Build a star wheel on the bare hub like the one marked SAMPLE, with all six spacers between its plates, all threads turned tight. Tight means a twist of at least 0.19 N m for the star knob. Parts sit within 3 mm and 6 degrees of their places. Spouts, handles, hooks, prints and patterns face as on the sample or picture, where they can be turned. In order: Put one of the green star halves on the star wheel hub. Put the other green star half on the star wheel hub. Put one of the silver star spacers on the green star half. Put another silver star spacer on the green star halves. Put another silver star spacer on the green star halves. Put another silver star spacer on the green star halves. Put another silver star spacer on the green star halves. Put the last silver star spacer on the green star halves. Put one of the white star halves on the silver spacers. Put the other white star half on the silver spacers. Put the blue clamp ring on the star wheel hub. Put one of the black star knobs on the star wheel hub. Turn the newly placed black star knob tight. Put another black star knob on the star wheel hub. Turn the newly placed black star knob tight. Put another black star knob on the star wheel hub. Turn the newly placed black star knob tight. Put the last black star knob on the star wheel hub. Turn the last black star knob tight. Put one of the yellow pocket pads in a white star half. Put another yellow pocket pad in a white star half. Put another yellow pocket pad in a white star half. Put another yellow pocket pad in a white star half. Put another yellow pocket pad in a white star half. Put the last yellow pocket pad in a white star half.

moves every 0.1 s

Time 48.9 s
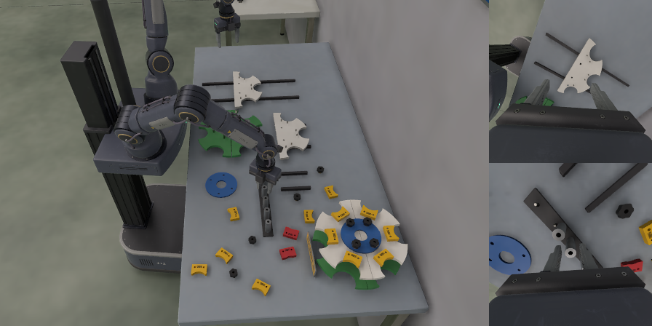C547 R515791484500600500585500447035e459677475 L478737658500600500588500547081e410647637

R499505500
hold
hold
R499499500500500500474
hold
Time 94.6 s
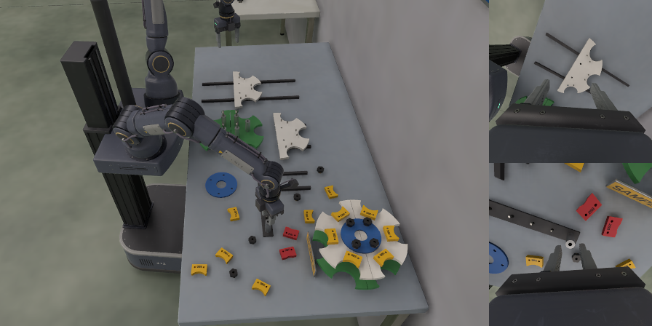C547 R517782444500600500547500412034e454680464 L478737658500600500588500547081e410647637

R499511501
R499517500
R500519500
R499517500
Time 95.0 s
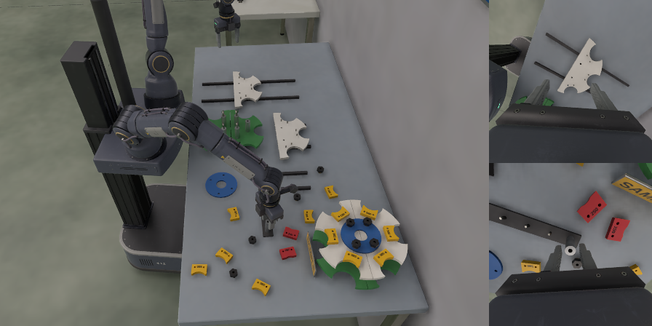C547 R517789444500600500547500412034e456684463 L478737658500600500588500547081e410647637

R499511500
hold
hold
R500499501500500500474
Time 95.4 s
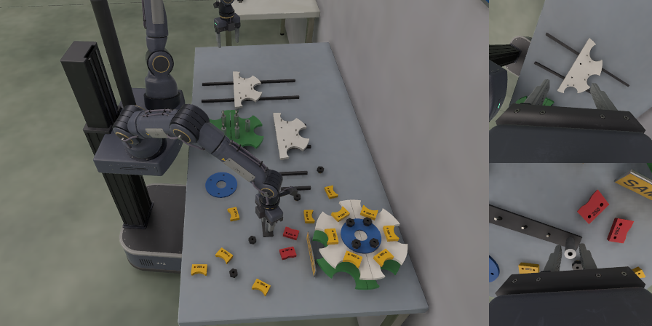C547 R517791444500600500547500412034e457686463 L478737658500600500588500547081e410647637

hold
hold
R499499500
hold
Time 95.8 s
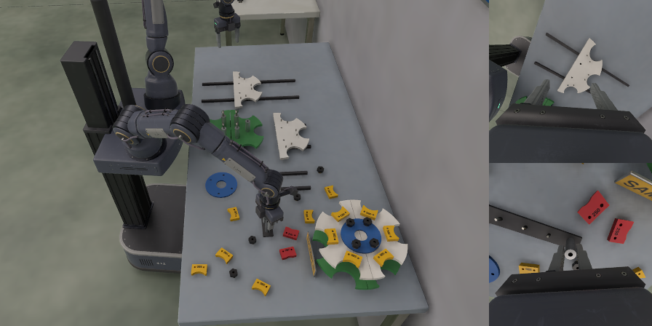C547 R517791444500600500547500412019e457686463 L478737658500600500588500547081e410647637

hold
hold
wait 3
R499490500
R498480502
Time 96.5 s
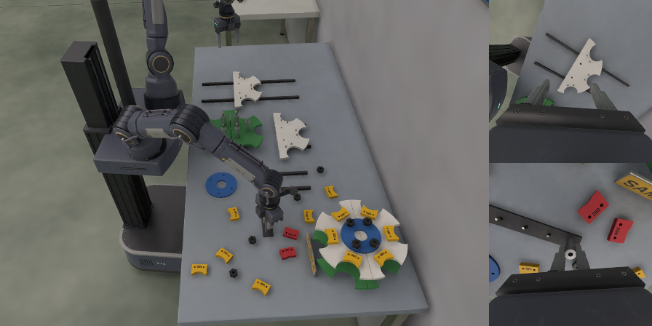C547 R517790444500600500547500412018e457685463 L478737658500600500588500547081e410647637

R494471512500496500500
R488467525500493500500
R481469539500489500500
R476477549500486500500
